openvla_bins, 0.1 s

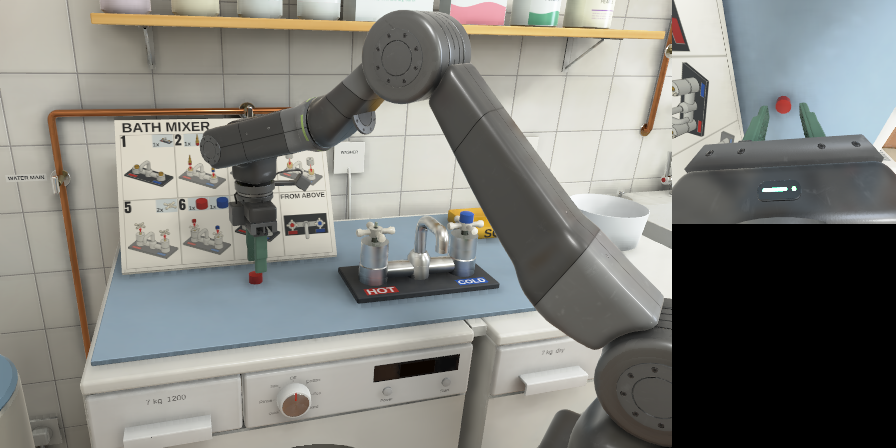R -146 66 985, -3 93 36, 39 34 -86, 44. Base. Camera 471, 3 -93 -36

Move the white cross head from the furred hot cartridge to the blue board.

139 117 124 128 140 133 120 128 128 128
